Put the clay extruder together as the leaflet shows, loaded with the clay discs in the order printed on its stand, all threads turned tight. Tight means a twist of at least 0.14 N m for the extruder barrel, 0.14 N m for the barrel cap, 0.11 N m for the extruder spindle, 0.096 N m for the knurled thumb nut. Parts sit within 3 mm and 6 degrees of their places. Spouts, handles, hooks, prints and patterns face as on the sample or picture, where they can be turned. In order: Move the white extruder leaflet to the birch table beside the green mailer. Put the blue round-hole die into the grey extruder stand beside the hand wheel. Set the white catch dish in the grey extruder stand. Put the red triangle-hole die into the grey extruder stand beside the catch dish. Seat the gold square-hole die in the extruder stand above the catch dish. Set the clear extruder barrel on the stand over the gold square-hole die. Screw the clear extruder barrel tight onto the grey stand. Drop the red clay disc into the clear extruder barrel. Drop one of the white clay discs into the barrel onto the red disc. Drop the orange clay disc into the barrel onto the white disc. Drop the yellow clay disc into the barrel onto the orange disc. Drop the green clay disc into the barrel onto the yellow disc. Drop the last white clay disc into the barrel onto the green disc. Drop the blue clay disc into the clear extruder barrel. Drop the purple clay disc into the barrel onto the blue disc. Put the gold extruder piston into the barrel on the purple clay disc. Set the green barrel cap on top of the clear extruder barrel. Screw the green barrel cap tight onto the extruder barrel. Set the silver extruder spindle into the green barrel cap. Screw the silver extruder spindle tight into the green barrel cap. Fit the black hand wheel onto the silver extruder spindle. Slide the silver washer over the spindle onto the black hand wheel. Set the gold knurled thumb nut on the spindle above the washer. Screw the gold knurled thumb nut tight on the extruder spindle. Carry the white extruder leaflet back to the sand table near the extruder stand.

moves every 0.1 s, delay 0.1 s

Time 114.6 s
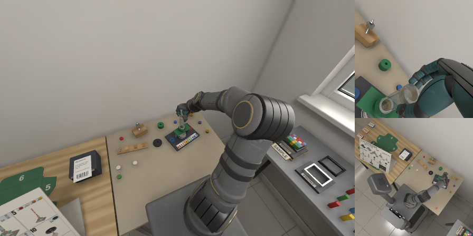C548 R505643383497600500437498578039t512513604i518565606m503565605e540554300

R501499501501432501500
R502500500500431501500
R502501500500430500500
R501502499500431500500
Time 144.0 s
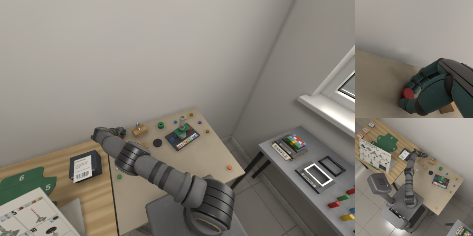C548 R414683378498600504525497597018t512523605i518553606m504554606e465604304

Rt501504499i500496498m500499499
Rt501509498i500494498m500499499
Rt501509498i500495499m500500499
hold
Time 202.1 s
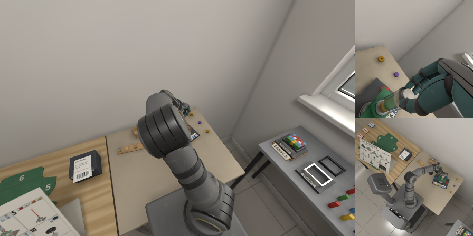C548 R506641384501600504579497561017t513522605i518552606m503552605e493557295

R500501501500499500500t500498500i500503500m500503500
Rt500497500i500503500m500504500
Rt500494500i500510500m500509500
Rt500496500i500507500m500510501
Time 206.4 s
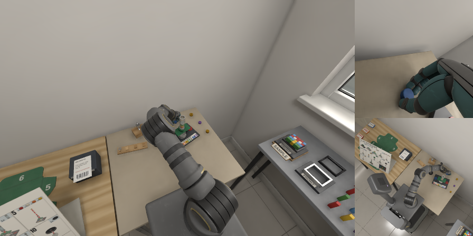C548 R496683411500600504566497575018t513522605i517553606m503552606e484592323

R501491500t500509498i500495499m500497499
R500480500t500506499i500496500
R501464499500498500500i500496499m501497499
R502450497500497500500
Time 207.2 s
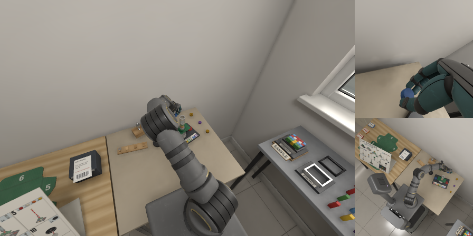C548 R496663409500600504562497579016t513524605i518553605m504553605e487577317

R512442471499494499500t501508498
R514450463499494500500i499496499
R517463455499494500500i499495499
R518477451500495500500
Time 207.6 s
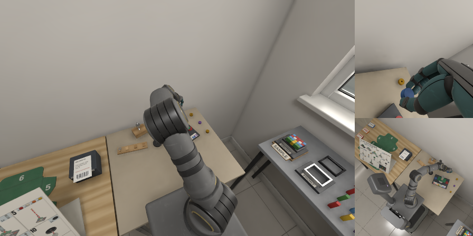C548 R500642400500600504556496583016t513524605i518553605m504553605e494562305

R516492456499496500500
R512501467
R507504481
hold
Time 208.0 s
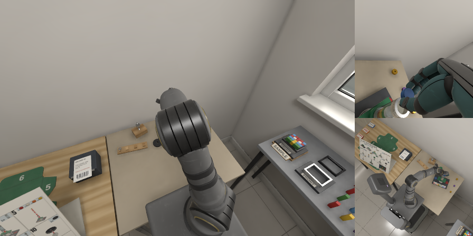C548 R505637386499600504551497586016t513524605i517553606m504553605e502552293

hold
hold
hold
R500501501
R501503501
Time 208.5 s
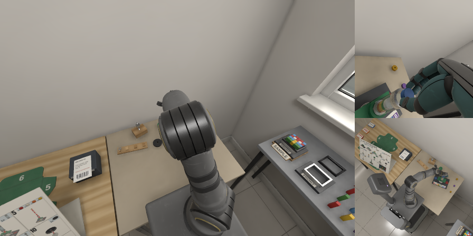C548 R506638383499600504551497586016t513524605i517553606m504553605e503551291

R501504501
R501505501
R500505501500504500500
R500504501501508500500
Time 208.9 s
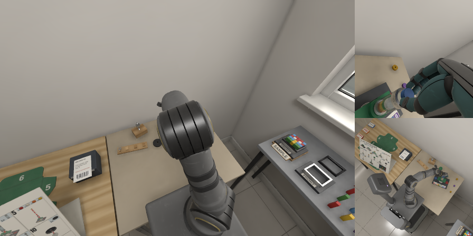C548 R506639384499600504552497586016t513524605i517553606m504553605e503552292

R500503501500514500500
R500502501500519500500
R501502500500522500500
R500502500500522500500
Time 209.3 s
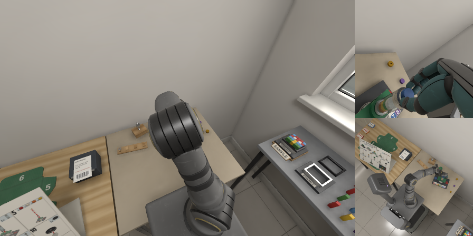C548 R506640384500600504565497576016t513524605i517553606m504553605e498554293

R500502500500517500500
R500502501500510500500
hold
hold
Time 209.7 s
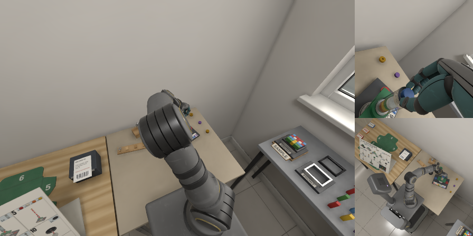C548 R506641384501600504578497562016t513524605i517553606m504553605e494557295

hold
Rt501504499i500498499m500499500
Rt501500500i500500501m500499500
Rt500499500i500501500m500501500
Rt500498500i500502500m500502500
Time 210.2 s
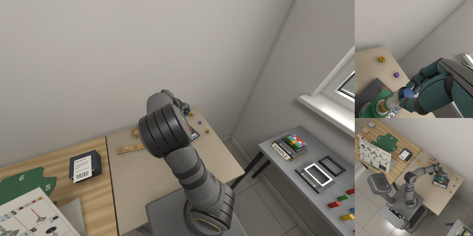C548 R506641384501600504578497562017t513523605i518554606m504553605e493557295

Rt500498500i500502499m500503500
Rt500497500i500503500m500504500
Rt500493500i500506500m500508501
R501500500m500509501
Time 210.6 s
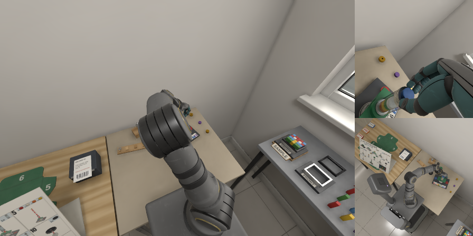C548 R506641384501600504578497562021t513522605i518556606m504555605e493557295

Rm500505500
Rt500500499m500501500
R501495501500499500500t500501500m500499500
R502488502500498500500t500502500
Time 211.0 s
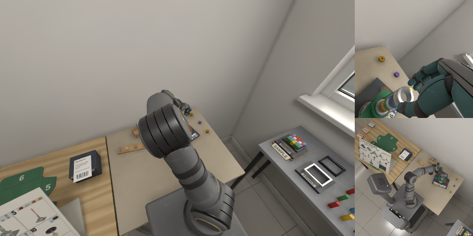C548 R506641384501600504578497562033t513516605i518561606m504562605e493557295

R507481507500494500500
R515478513500488500500
R523481519500483500500
R528488523500480500500
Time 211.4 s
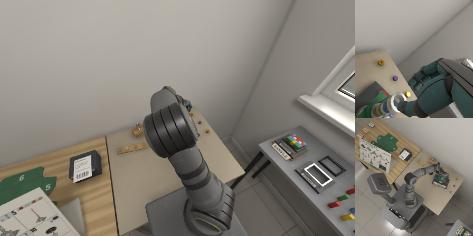C548 R508636385501600504574497567031t513518605i518561606m504561605e497555294

R529497524500478500500
R529505525500477500500
R529511524500477500500
R528516523501477500500
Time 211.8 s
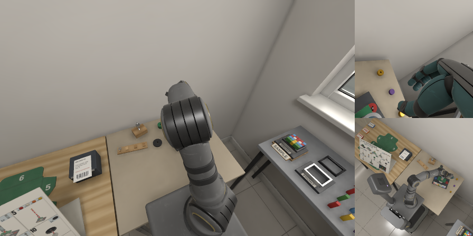C548 R517634393500600503555497583030t513518605i518561606m504561605e504553298

R527521522501477500500
R525524521501477500500
R523527519500477500500
R521529517500477500500
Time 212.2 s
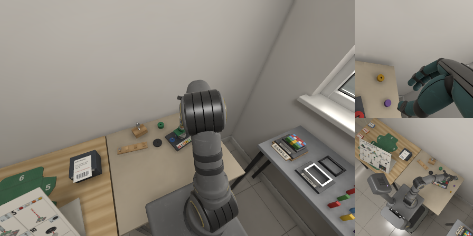C548 R526640401499600504531497595030t513518605i518561606m504561605e514555306

R519531515500477501500
R517533514501477501500
R515534512501477501500
R512535510501477501500
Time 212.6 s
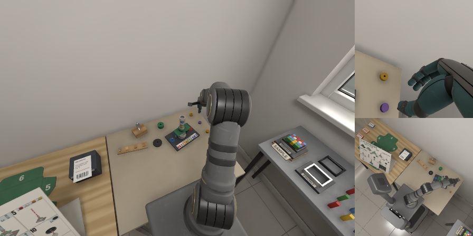C548 R532651406498600503504497600030t513518605i518561606m504561605e531560314

R510537508501478501500
R508539506501479501500
R505538504501483501500
R503533503500488500500
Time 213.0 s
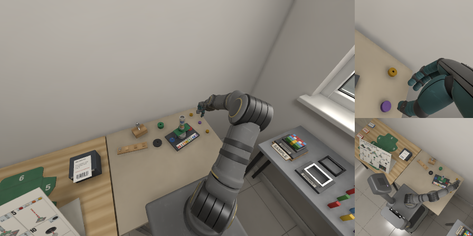C548 R536664409497600502478497598030t513518605i518561606m504561605e549572320

R501523501500494500500
R500513500
R500505500
hold
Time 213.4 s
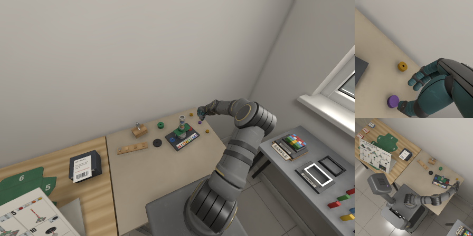C548 R537673410497600502468497595030t513518605i518561606m504561605e555580322

hold
hold
R500501500500498500500
R500503500500495500500
R500506500500492500500
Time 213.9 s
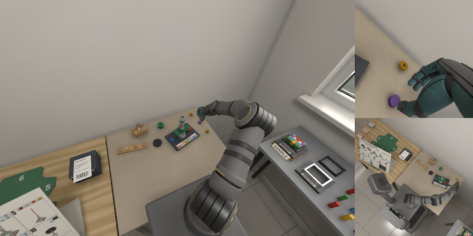C548 R537674410497600502467497594030t513518605i518561606m504561605e556581322

R500509500500489500500
R500511500500489500500
R500512500500490500500
R500514500
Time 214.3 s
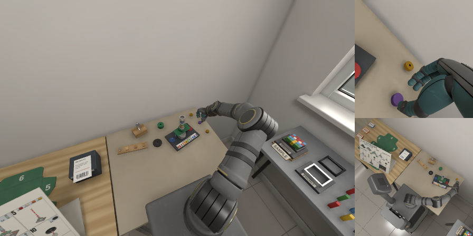C548 R537677410496600502456497590030t513518605i518561606m504561605e560586322

R499516500500496500500
R500515500
R500513500
R500508500
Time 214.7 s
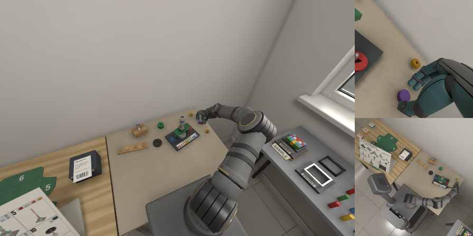C548 R537682410496600502452497588030t513518605i518561606m504561605e562591323

hold
hold
hold
Rt500503500i500495500m500497500
Rt500505500i500493500m500495500
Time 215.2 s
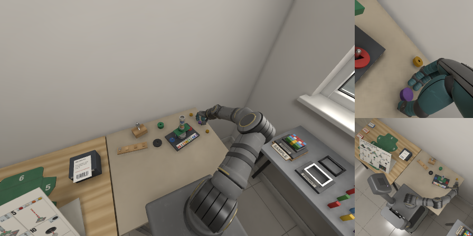C548 R537683410496600502452497588030t513518605i518561606m504561605e562592324

Ri500493500m500495500
Rt500504500i500493500m500495500
Rt500504500i500493500m500495500
Rt500499500i500498499m500495500
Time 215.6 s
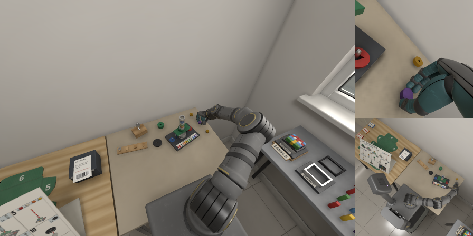C548 R537683410496600502452497588019t513522605i518553606m504555605e562592324

R499500500500499500500m500494500
Rm500494500
Rt500502500i500499500m500499500
R500498500t500508499i500496500m500500499
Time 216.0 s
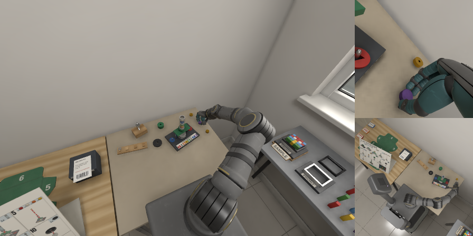C548 R536683410496600502451497587018t513520605i518552605m504550606e562593324

R500491500i500496499
R500481499i500496499m500498499
R498465498m500497499
R497451497
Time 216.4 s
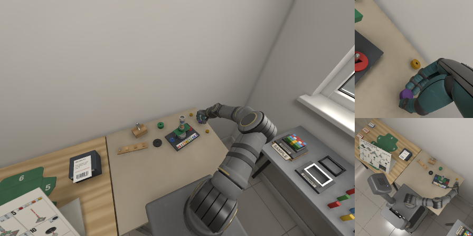C548 R537680409496600502451497587016t513522605i518552606m504551606e562591323

R493441495i499495499
R489438492
R485438488m500497499
R480440483t501507498
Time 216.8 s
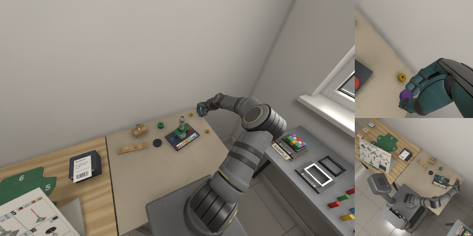C548 R534660407496600502451497587016t513522605i517551606m504551606e559579318

R474445478t501508498i500495498
R468451473
R461459468
R457469464
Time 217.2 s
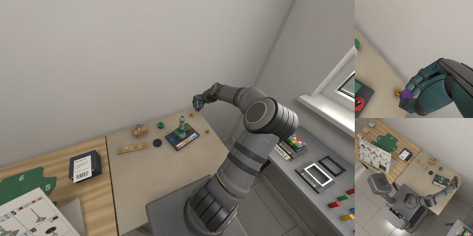C548 R525642400497600502451496587016t513522605i518551606m504550606e553564309

R455482462e476474470
R456493463
R465503470
R475508479
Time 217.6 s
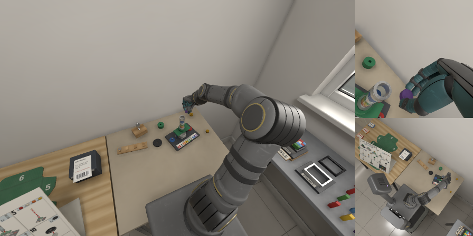C548 R510635387497600502451496587016t513522605i518551605m504550606e544554298

R487508489
hold
hold
hold
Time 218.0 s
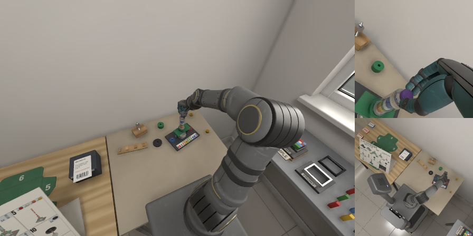C548 R505638383496600502451497587016t513522605i518551605m504550606e541552296

hold
R500501502
R500503502
R499504502
R500505502500501500500
R499505501500504500500
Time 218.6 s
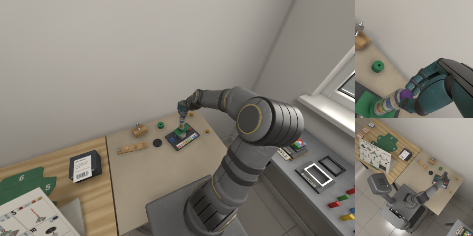C548 R505638383496600502451497587016t513522605i518551605m504550606e542553297

R500505501500509500500
R500504500500514500500
R500503500500519500500
R500502500500522500500
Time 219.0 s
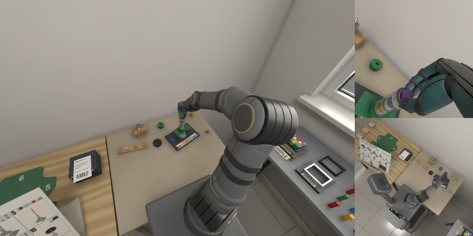C548 R505640384496600502459497591016t513522605i518551605m504550606e538552297

R500501501500522500500
R501501501500517500500
R501501501500511500500
hold
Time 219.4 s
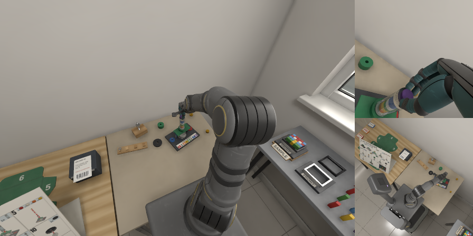C548 R505641384497600503482497598016t513522605i518551605m504550605e527549295

R501501500
hold
hold
Rt500506499i500496499m500498499
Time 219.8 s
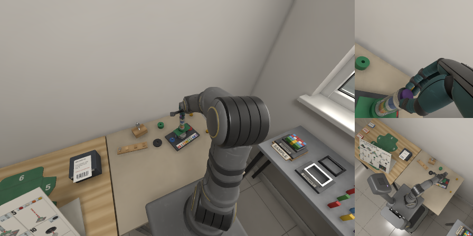C548 R505641384497600503486496599016t513522605i518551605m504550605e525549294

R501501500500499500500t500502500i500499500m500499500
Rt500499500i500501500m500501500
Rt500499500i500501500
Rt500498500i500502500m500502500
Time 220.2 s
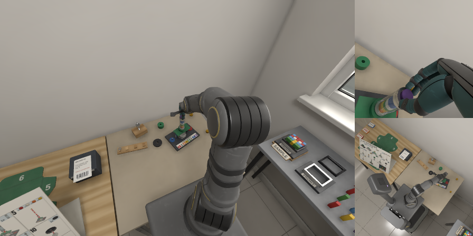C548 R506641384497600503485496599018t513521605i518552606m504551605e525549294

Rt500498500i500503500m500503500
Rt500494499i500507499m500509500
Rt500493499i500507499m500512500
Rt500496500i500505500m500512501
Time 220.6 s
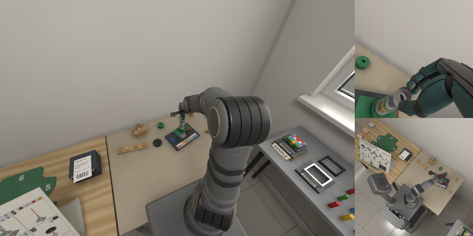C548 R506641384497600503485496599027t512517605i518557605m504556605e525549294

Rt500501500m500504500
R502498501500499500500t500503500m500499500
R506494502
R515496503500496500500m500498500
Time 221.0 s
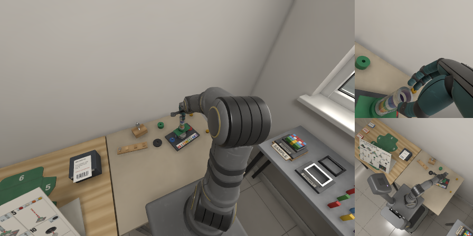C548 R506641384497600503485496599032t513516604i518561605m504562605e526549294

R527503505500493500500t500501500
R539514507499489500500
R547523509500485500500
R550529509500482501500
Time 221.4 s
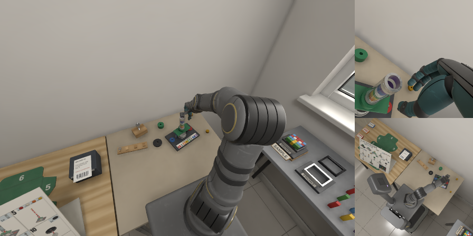C548 R515643385497600502476497597030t513518604i518561605m504561605e533550296

R551534509501481501500
R550537509501481501500
R548541508501481500500
R544542508500482500500
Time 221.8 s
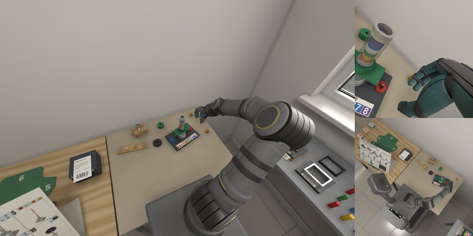C548 R532654388496600501455497589030t513518604i518561605m504561605e556562302

R539543507500483500500
R531540505500487500500
R520533503500492499500
R511523501500496499500
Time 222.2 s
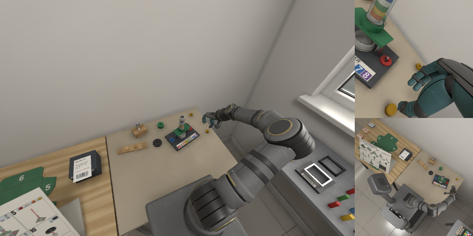C548 R545668390495600501440496580030t513518604i518560605m504561605e571579305

hold
hold
hold
hold
R499505501
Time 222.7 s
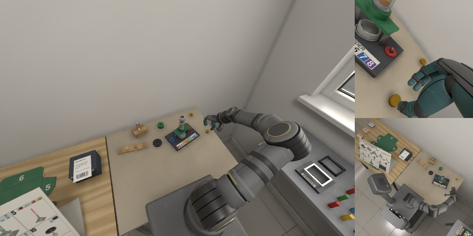C548 R547673390496600501438497578030t513518604i518560605m504561605e573584307

R499511501
R499519501
R500523501
R500522501
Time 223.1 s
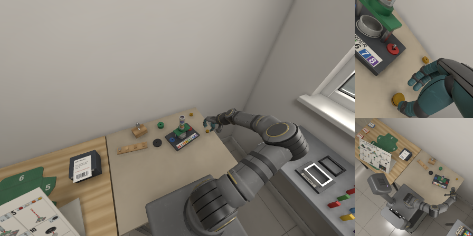C548 R547677391496600501438497578030t513518604i518560605m504561605e573586308

R499518500
R499511500
hold
hold
